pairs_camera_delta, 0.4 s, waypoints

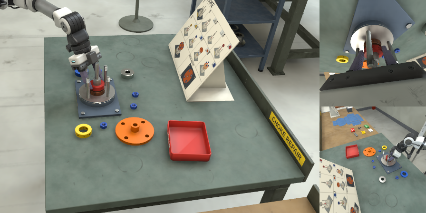R -237 -88 1397, 27 87 41, 53 -49 69, 52. Base. Camera 896, 10 -78 -62

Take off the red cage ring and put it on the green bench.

position x=+11 y=-106 z=-77 rotation rx=+0.1 ry=+0.1 rz=+0.0 grip=-10
